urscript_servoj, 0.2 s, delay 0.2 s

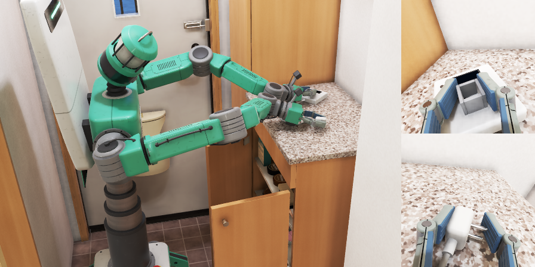R joints 101 -2 68 63 33 76 101, 771 -39 990, 91 -31 -28, -32 -95 1, 37. L joints 103 12 62 65 30 71 104, 816 221 1000, 87 45 -21, 46 -89 0, 26. Torso joints 217. Base. Camera 159 -1552 1805, 9 88 -47, 99 -14 -6
servoj([1.7604, -0.0406, 1.1906, 1.0929, 0.5817, 1.3211, 1.7568]) # right
rq_move(174) # right
servoj([1.7951, 0.2163, 1.0846, 1.1430, 0.5173, 1.2456, 1.8135]) # left
rq_move(198) # left
set_torso([0.217])
set_base([0.000, 0.000, 0.0000])

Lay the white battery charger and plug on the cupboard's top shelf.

servoj([1.8681, 0.0657, 1.2165, 1.3716, 0.6069, 1.4431, 1.7777]) # right
rq_move(223) # right
servoj([1.9223, 0.3232, 1.1123, 1.4625, 0.5584, 1.3841, 1.8226]) # left
rq_move(234) # left
set_base([0.000, 0.000, -0.0001])
